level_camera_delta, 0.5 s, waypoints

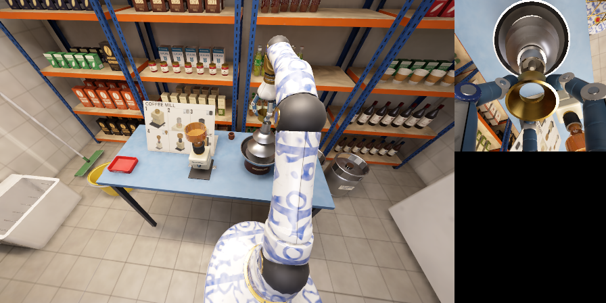R 164 413 593, 1 100 0, -83 1 -55, 41, tips 0 -26 146, 25 16 146, -27 15 146. Base. Camera 753, 0 74 67, 100 0 0

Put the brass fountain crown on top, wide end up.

R517513491500500501485t500516494i481488491m522489491 B500500500
